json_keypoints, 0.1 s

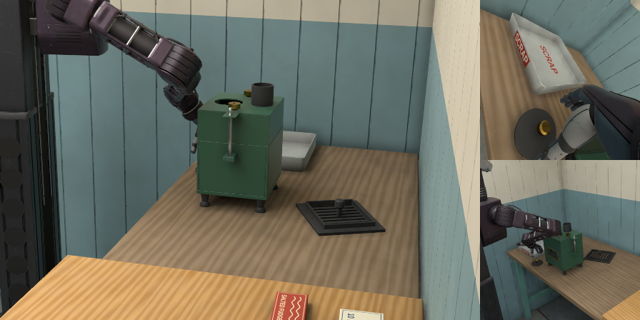R 402 65 71, 2 -3 -100, 93 36 1, 81, tips 13 -10 103, 18 89 104, 3 90 105, -11 90 102, -24 88 86. Base. Camera 516 -1966 683, -1 95 -30, 100 2 3
{"arm": {"points": [399.6, 68.7, 191.0, 355.1, 46.9, 70.7, 449.0, 83.0, 71.4], "thumb": [12.6, -10.3, 103.3], "index": [17.6, 88.9, 104.3], "middle": [3.0, 89.9, 105.4], "ring": [-10.6, 89.9, 101.9], "little": [-23.8, 87.9, 85.7]}, "base": [0.0, 0.0, 0.000]}

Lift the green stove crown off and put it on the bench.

{"arm": {"points": [400.6, 69.0, 238.3, 356.2, 47.2, 118.0, 449.7, 83.1, 118.8], "index": [17.5, 88.9, 104.5], "middle": [3.0, 89.5, 105.6], "ring": [-10.6, 89.6, 101.9], "little": [-23.6, 87.9, 86.0]}, "base": [0.1, 0.1, 0.000]}
